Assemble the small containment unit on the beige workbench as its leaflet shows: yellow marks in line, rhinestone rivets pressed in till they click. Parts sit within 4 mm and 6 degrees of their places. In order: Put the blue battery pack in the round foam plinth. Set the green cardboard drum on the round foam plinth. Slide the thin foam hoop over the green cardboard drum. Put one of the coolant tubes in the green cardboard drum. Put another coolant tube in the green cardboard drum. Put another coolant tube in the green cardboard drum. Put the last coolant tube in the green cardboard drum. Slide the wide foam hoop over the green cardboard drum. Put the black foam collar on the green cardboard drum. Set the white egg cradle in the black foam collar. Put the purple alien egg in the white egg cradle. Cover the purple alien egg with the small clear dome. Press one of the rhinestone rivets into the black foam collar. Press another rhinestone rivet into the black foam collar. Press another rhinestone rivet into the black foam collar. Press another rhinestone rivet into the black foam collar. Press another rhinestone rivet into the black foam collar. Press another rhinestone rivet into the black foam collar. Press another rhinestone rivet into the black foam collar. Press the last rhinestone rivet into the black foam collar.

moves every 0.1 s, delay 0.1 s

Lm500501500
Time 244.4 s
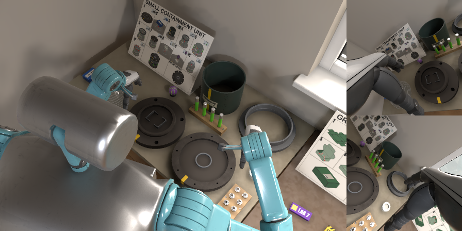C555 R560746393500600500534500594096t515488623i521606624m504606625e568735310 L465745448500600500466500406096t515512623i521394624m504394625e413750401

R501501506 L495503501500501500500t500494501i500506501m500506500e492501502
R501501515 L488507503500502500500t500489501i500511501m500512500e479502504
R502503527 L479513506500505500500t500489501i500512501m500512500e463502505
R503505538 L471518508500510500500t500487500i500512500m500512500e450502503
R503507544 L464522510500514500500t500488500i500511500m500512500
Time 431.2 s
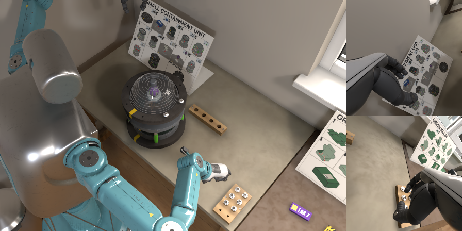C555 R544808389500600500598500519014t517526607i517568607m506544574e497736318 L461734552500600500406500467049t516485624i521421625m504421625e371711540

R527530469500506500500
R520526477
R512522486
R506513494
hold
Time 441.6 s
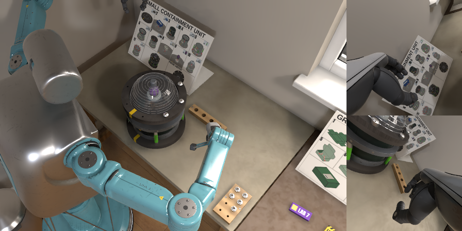C555 R539790419500600500507500600015t517526607i517568607m507543574e508733332 L461734552500600500406500467049t516485624i521421625m504421625e371711540

R522525455500505500500
R521526455499505500500
R521526455499504500500
R521526456500504500500
R521526456500504500500
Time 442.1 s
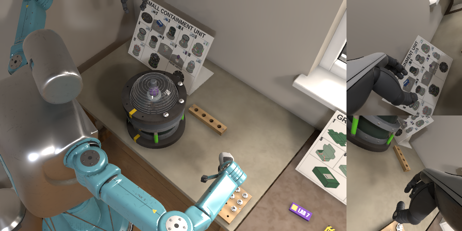C555 R548802398500600500514500599015t517526607i517568607m507543574e502736324 L461734552500600500406500467049t516485624i521421625m504421625e371711540

R521526456499505500500
R520526458499504500500
R518526462500504500500
R513523472e502503503
R508519483
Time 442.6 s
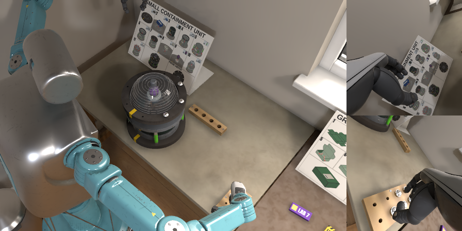C555 R558817375499600500521500598015t517526607i517568607m507543574e500739321 L461734552500600500406500467049t516485624i521421625m504421625e371711540

R505511492
hold
hold
hold
R499506501500500499500
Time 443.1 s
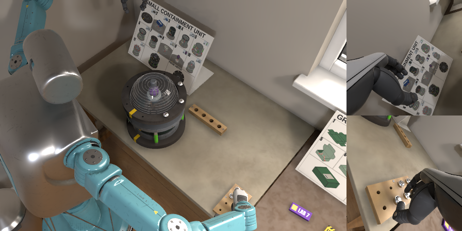C555 R560820373499600500521500598015t517526607i517568607m507543574e501739323 L461734552500600500406500467049t516485624i521421625m504421625e371711540

R499513501
R499515500
R500513500
R500508500
hold
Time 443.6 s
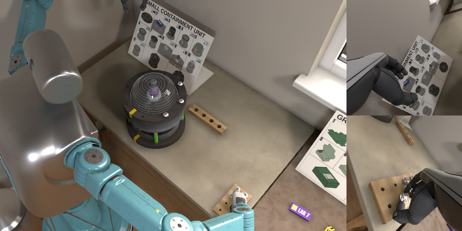C555 R559826373500600500521500598015t517526607i517568607m507543574e502741324 L461734552500600500406500467049t516485624i521421625m504421625e371711540

hold
Rt500502500i500498501
Rt500505500i500496501
Ri500495500
Ri500495500
Rt500502500i501495500
Rt500498499i500499499
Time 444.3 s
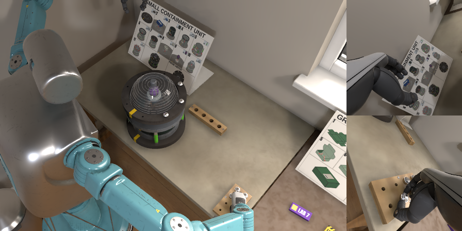C555 R559826373500600500521500598009t517530607i518563608m507543574e502742324 L461734552500600500406500467049t516485624i521421625m504421625e371711540

Rt500500498i500498498m500500498
Rt500501498m500500497
Rt500503499i500497499
Rm500500497
R500499500m500500497
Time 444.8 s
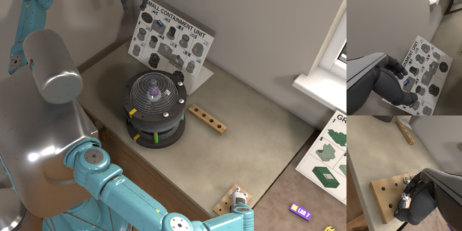C555 R559826373500600500521500598008t517530606i518562607m507543572e502742324 L461734552500600500406500467049t516485624i521421625m504421625e371711540

R500491500t501503499i501496499m500500497
R500482502m500500497
R497473509500498500500m500500497
R494469518500496500500t500502499m500500497
R489467527500491500500
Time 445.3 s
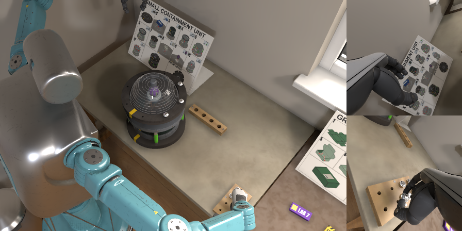C555 R559818376500600500519500598007t518531606i518562608m507544567e500738322 L461734552500600500406500467049t516485624i521421625m504421625e371711540

R485468535500487500500
R481469539500485500500
R478470540500485500500
R475471539500485501500e508492511
R473473538500485501500e509491512
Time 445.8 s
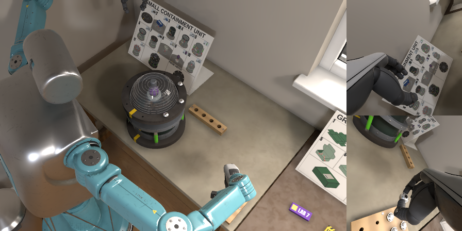C555 R550801394501600500496500600007t518531607i518562608m507543565e503735325 L461734552500600500406500467049t516485624i521421625m504421625e371711540

R472474537501485501500
R470475537501485500500
R469473536500485500500
R466474534500485501500i500495498m500501499
R464476533500485501500
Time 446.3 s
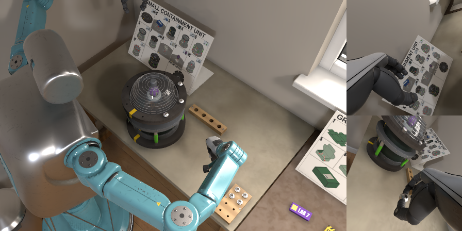C555 R536789412501600500472500596007t518531607i518562608m507543565e507733331 L461734552500600500406500467049t516485624i521421625m504421625e371711540

R463477531501485501500
R462478530501485500500e509489521
R460479529500485500500t499500499i500497498m500500501
R458480527500485501500m500500502
R456483526500485501500m500500503
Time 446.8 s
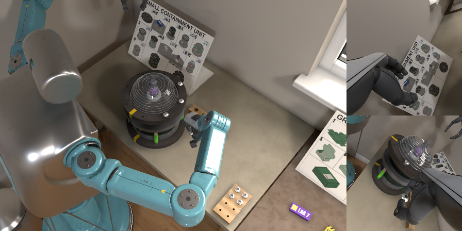C555 R517777429501600501447500585008t518530607i518562608m507544565e512728342 L461734552500600500406500467049t516485624i521421625m504421625e371710540

R455484524501485501500
R453486522501485501500e506489527
R451490519500485501500e505489529
R450494517500485500500
R452500514500486500500
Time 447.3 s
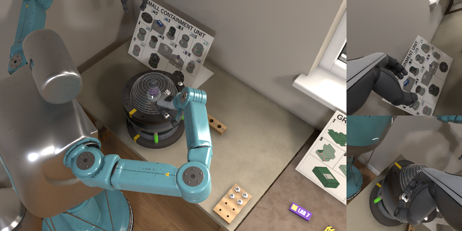C555 R490769442500600500424499565008t517530606i518562608m507544567e517723360 L461734552500600500406500467049t516485624i521421625m504421625e371711540

R456506511501489501500
R467511507501493501500
R479513503
R490509500
hold
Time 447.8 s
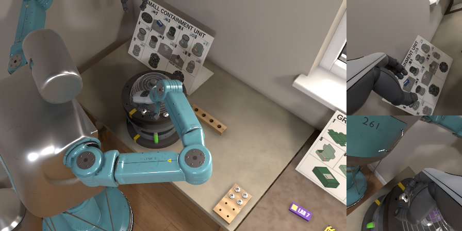C555 R473772447500600501415499553008t517530606i518562608m507544567e518724369 L461734552500600500406500467049t516485624i521421625m504421625e371711540

hold
hold
Rt501502499i501496498
R501502500500500499500t501503499m500500499
R501504500i501495498m500500497
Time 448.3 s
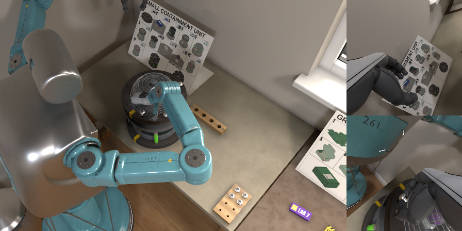C555 R472773447499600501416499554008t518530606i518562608m507544567e518725368 L461734552500600500406500467049t516485624i521421625m504421625e371711540

R500506500499500499500t499502499i500496498
R500506500
R500506500m500500501
R500506500m500500501
R500506499e500499500
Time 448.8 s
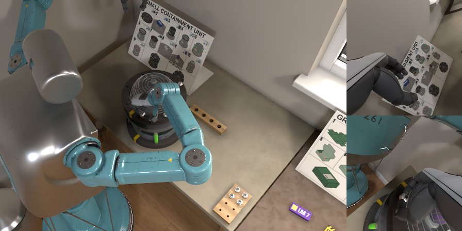C555 R472776447501600500416500554008t518530607i518562608m507544565e518726369 L461734552500600500406500467049t516485624i521421625m504421625e371711540

R500506500
R500506500
R500506500
Rt500502499
R500500500i501495498m500500499
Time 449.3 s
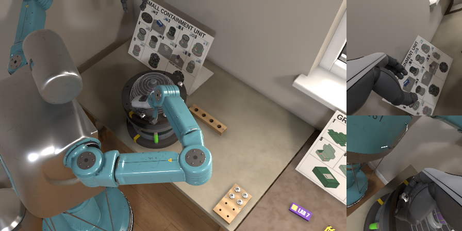C555 R472778447501600501416500554008t518530606i518562607m507544566e518726369 L461734552500600500406500467049t516485624i521421625m504421625e371711540

Rt500503499i501494498m500500498
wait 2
Rm500501499
hold
Rt500502499i501496499m500500499
Rt500501500i500499500m500499500
Rt500499500i500501500m500499501
Rt500498500i500502500
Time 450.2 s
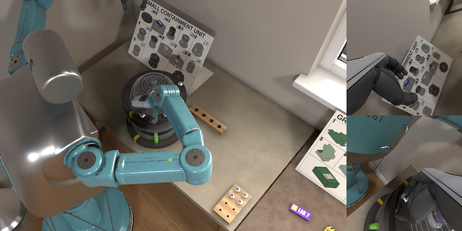C555 R472778447501600500416500554009t518530607i518563608m507544564e518726369 L461734552500600500406500467049t516485624i521421625m504421625e371711540

Rt500497500i500502500
Rt500497500i500503500
Rt499497501i499503500
Rt499497500i499504500
R500498500t499497500
R501490500
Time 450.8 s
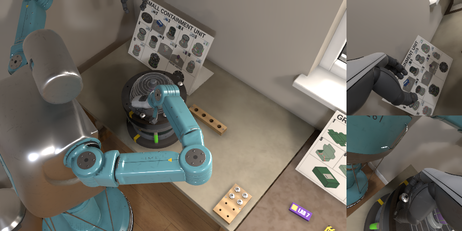C555 R472778447501600500416500554015t517525607i517567607m507544564e518726369 L461734552500600500406500467049t516485624i521421625m504421625e371711540

R502481499t500499500m500500502
R506474496500503500500t500501500m500499506
R511473493500507500500m500499507
R518479488500512500500m500500506
R523487484500516500500t500501500m500500505e495491467
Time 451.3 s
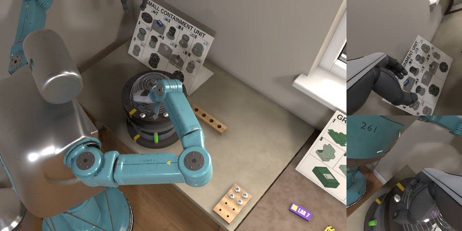C555 R476767444501600501419500559015t517525607i517568607m507543570e517722365 L461734552500600500406500467049t516485624i521421625m504421625e371711540

R525494483500519500500e494496464
R526498483500519500500e493500465
R526503482500519500500
R526506482500519500500
R526508482499519500500
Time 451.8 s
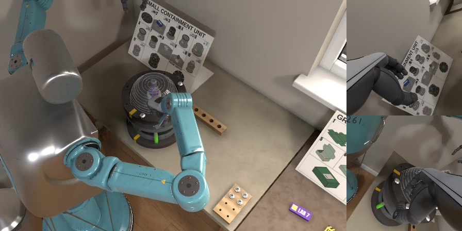C555 R489766435501600501444500583014t517526607i517568607m507543574e514721347 L461734552500600499406500467049t516485624i521421625m504421625e371711540

R526510483499519500500
R525512484500519500500
R524513484500519499500
R524513484500520499500
R524514484500520500500
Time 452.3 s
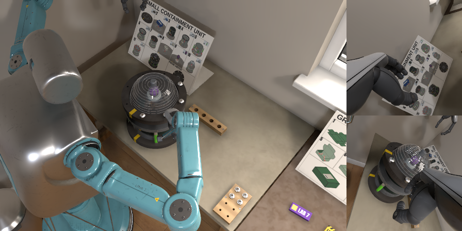C555 R503772425501600500479500598014t517526607i517568607m507543574e506726330 L461734552500600500406500467049t516485624i521421625m504421625e371711540

R523515484500519500500
R523515484500519500500
R523516484500519500500
R523517484499519500500
R523517485499519499500
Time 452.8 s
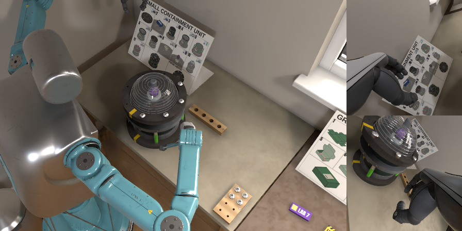C555 R515780416500600500514500599014t517526607i517568607m507543574e500730322 L461734552500600500406500467049t516485624i521421625m504421625e371711540

R523517485500519499500
R522517485500519500500
R522517485500519500500
R522518485500519499500
R522518485500520499500
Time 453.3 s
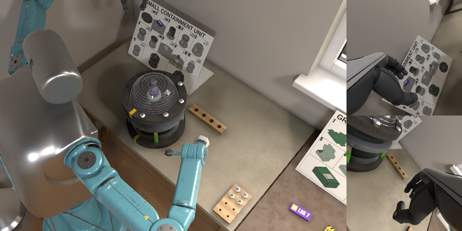C555 R527790408500600500547500588014t517526607i517568607m507543574e496733317 L461734552500600500406500467049t516485624i521421625m504421625e371711540

R522518485500520500500
R522518485500519500500
R522518485500519500500
R522518485500519500500
R521518485500519499500
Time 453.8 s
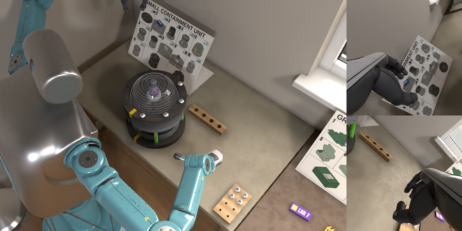C555 R538799400499600500575500566014t517526607i517568607m507543574e496734317 L461734552500600500406500467049t516485624i521421625m504421625e371711540

R521519485499519499500
R521519486499519500500
R522518486500519500500
R522518485500520500500e508499508
R522518485500519499500
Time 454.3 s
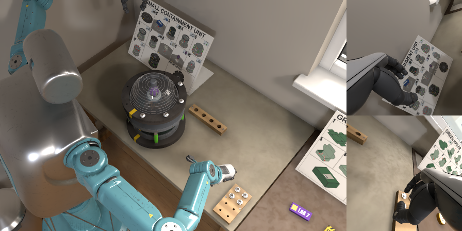C555 R549809392499600500593501536014t517526607i517568607m507543574e499735320 L461734552500600500406500467049t516485624i521421625m504421625e371711540

R522518486500518499500
R519520487500516500500
R516519489500510500500
R511518491499505500500
R506511496
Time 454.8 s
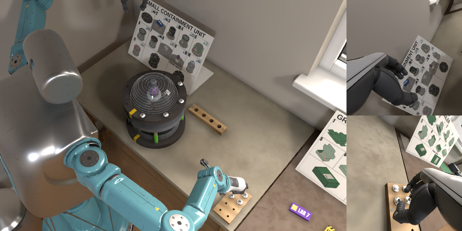C555 R559819386499600500599501514014t517526607i517568607m507543574e503737325 L461734552500600500406500467049t516485624i521421625m504421625e371711540

R502504499
hold
hold
R499506500501500499500
R499513500
R499516500
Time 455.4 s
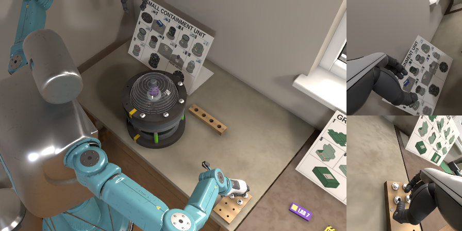C555 R559822385500600500599500513014t517526607i517568607m507543574e503738326 L461734552500600500406500467049t516485624i521421625m504421625e371711540

R500514500
R500508500
hold
R500501500
Rt500503500i500498501
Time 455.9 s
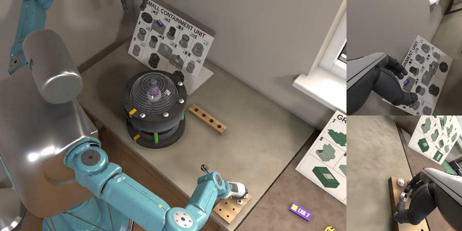C555 R559826385500600500599500513014t517526607i517567607m507543574e504739327 L461734552500600500406500467049t516485624i521421625m504421625e371711540

Rt500505500i500496501
Ri500495501
Ri501495500
Ri501495500
Rt500499499i500498499
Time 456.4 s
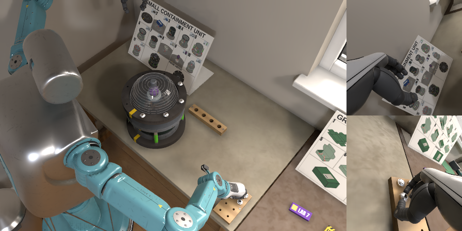C555 R559826385500600500599500513008t517530607i518562608m507543574e504739327 L461734552500600500406500467049t516485624i521421625m504421625e371711540

Rt500501498i500497498m500500497
Ri500498498
Rt501504499i501496499m500500497
Rm500500497
R500498500m500500497
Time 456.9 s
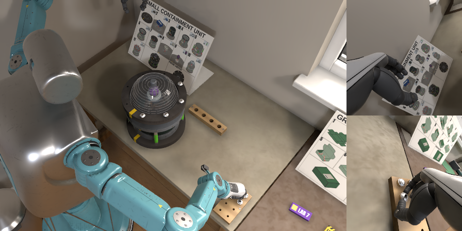C555 R559826385500600500599500513007t518530606i518561608m507543570e504739327 L461734552500600500406500467049t516485624i521421625m504421625e371711540

R500491500m500500497
R499481502m500500497
R497469506
R493461512i500496498m500501497
R488458520
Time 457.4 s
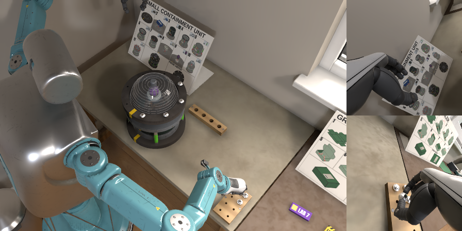C555 R558817387501600500599499513007t518531607i518562608m507543566e503738325 L461734552500600500406500467049t516485624i521421625m504421625e371711540

R483459527
R481462533
R479464536e512488516
R478466537
R477467538
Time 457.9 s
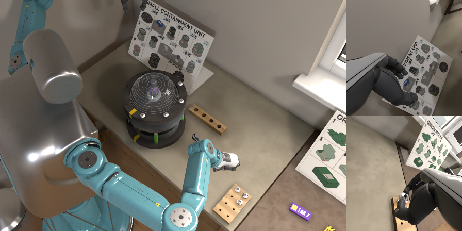C555 R549796403501600501599499513007t518531607i518562608m507544565e505733328 L461734552500600500406500467049t516485624i521421625m504421625e371711540

R477469539
R476469539
R476470540e514484538
R476471541e512482540
R476473541e509481543
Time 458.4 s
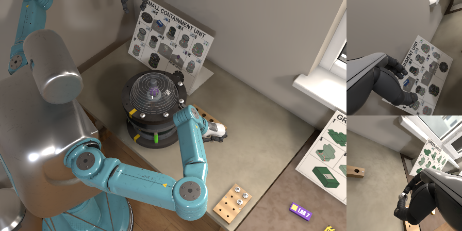C555 R535778426501600500599499513007t518531607i518562608m507544565e514725349 L461734552500600500406500467049t516485624i521421625m504421625e371711540

R475474542
R474475542
R475476543
R475478543501499500500e497484546
R474479543e493484547
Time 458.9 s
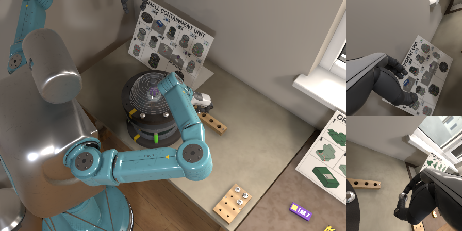C555 R524766446500600500599500513007t518531607i518562608m507544565e517718368 L461734552500600500406500467049t516485624i521421625m504421625e371710540

R473481544e489486550
R472483546e486489550
R472488546e483492549
R473490546e479492548
R472494546
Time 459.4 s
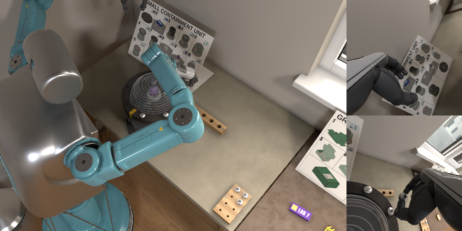C555 R509757472500600501599500514007t518531607i518562608m507544565e509710400 L461734552500600500406500467049t516485624i521421625m504421625e371711540

R471500547
R472508546
R474516544
R478525537501500500500e474514533
R483531528e479515525
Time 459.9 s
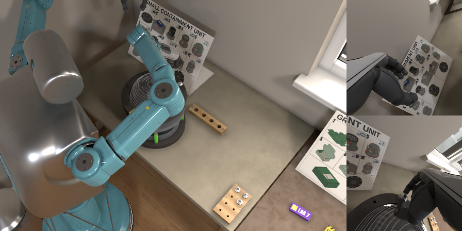C555 R495763496500600500599500514007t518531607i518562608m507544565e494714422 L461734552500600500406500467049t516485624i521421625m504421625e371711540

R490530517e488516515
R496526508e496519509
R499515503e501513502
hold
R500500500
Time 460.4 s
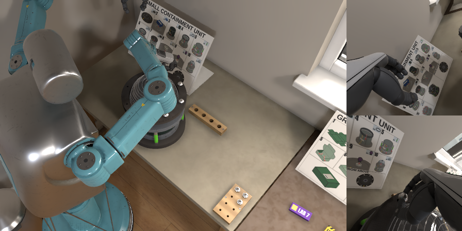C555 R492773501500600501599500514007t518531607i518562608m507544565e491721427 L461734552500600500406500467049t516485624i521421625m504421625e371711540

hold
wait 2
Rt499503498i501495497
R500502499500500502500t499505497i501493496m500500499
R501504499499500503500
R501506500m500501499
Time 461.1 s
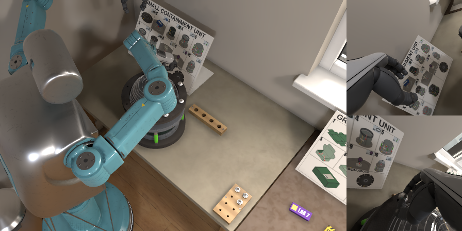C555 R492773500499600501599500514007t518531607i518562608m507544564e491721427 L461734552500600500406500467049t516485624i521421625m504421625e371711540

R500506500m500501499
R499506500
R500506500
R500506500
R500506500e501508500
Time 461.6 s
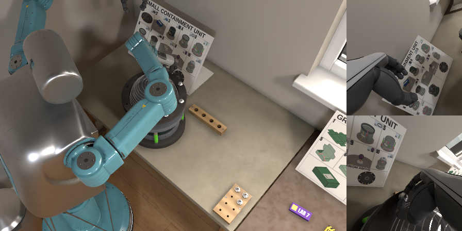C555 R492777500498600500599502514008t517531606i518562608m507545563e492723427 L461734552500600500406500467049t516485624i521421625m504421625e371711540

R500506500e501511501
R500506500e501510500
R500506500
R500500500
hold
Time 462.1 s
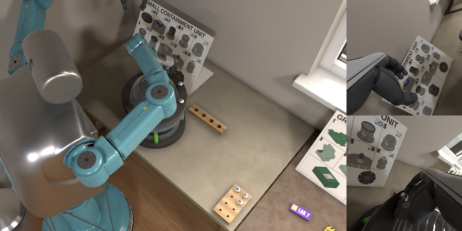C555 R492778500498600501599502514008t517531606i518562607m507545563e492726427 L461734552500600500406500467049t516485624i521421625m504421625e371711540

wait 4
Rt500503498i501495498
Rt500501500i500499500
Rt500499500i500501500
Rt500498500i500502500
Rt500497500i500502500
Rt500497500i500503500
Rt499497500i499503500
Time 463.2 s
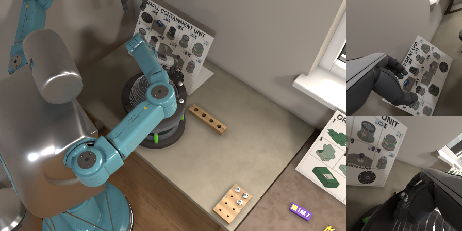C555 R492778500498600500599502514011t517529606i518564607m507545563e492726427 L461734552500600500406500467049t516485624i521421625m504421625e371711540

Ri499503500
R501498500t500499500i499503500
R501489500
R501477498i500501500
R504467492m500499504e505480492
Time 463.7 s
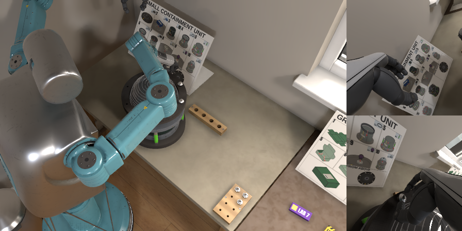C555 R493773500498600500599502514015t517526606i517568607m507545563e492724427 L461734552500600500406500467049t516485624i521421625m504421625e371711540

R510462484m500498507e511477486
R518465473m500498507e520480476
R524472463m499499507e526478465
R528481456e528478457
R529489453m500501503e528485452
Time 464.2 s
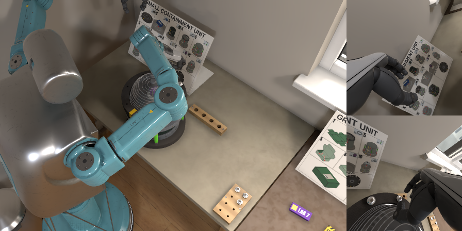C555 R502757485498600501599502514014t517526606i517568607m506543572e503712412 L461734552500600500406500467049t516485624i521421625m504421625e371711540

R530498451
R531503452m500500501
R531508452m500500501
R530511453
R529514453e513509448
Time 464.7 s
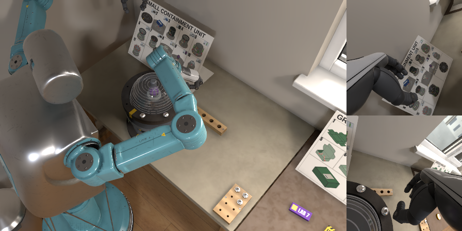C555 R517759459498600501599502514015t517526606i517568607m506544574e514715385 L461734552500600500406500467049t516485624i521421625m504421625e371711540

R529516453e508508449
R529519454
R529521455
R528523455499500499500
R528523456
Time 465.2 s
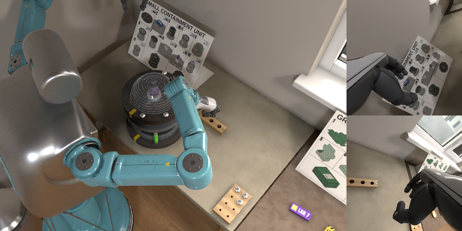C555 R532769435498600500599502514015t517526606i517568607m506544574e516722358 L461734552500600500406500467049t516485624i521421625m504421625e371711540

R527525456
R527526457
R527528457
R527529458
R526529458
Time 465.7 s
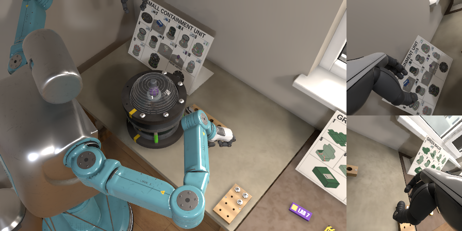C555 R545782414498600500599502514015t517526606i517568607m506544574e511729339 L461734552500600500406500467049t516485624i521421625m504421625e371711540

R526530459
R526532460500501499500
R525534461
R524536462
R522538464
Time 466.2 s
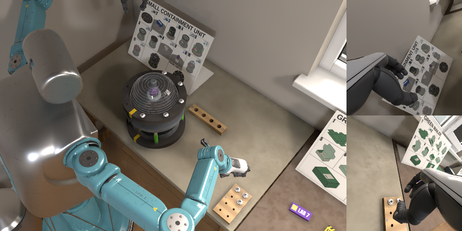C555 R559801391499600500599501513015t517526606i517568607m506544574e502735324 L461734552500600500406500467049t516485624i521421625m504421625e371711540

R519539469
R515539475
R509534485
R504525493
R501513498
